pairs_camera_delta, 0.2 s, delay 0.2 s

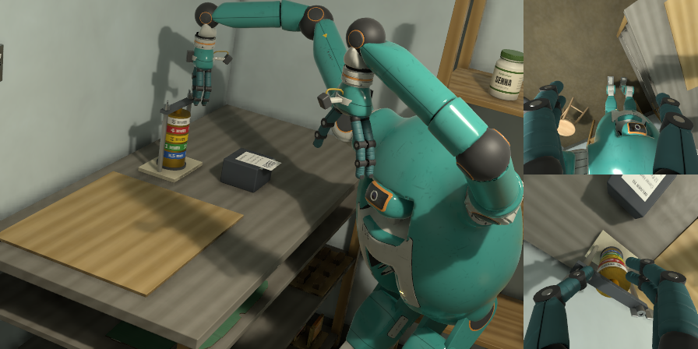R -181 -221 2386, -14 91 39, 28 41 -87, 46, tips 0 -34 146, 12 29 147, -12 29 147. L 154 -37 1623, -15 91 39, -54 -41 74, 126, tips 0 75 145, 12 -74 147, -12 -74 147. Base. Camera 1774, 15 -91 -39

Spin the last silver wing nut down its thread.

R: position x=-32 y=-7 z=+5 rotation rx=+0.6 ry=-4.2 rz=-1.9 grip=-5 thumb thumb_x=+0 thumb_y=+5 thumb_z=-1 index index_x=+0 index_y=+1 index_z=+0 middle middle_x=+0 middle_y=+0 middle_z=+0 | L: position x=-1 y=+0 z=+0 | base forward=+0 left=+0 turn_left=+0.0
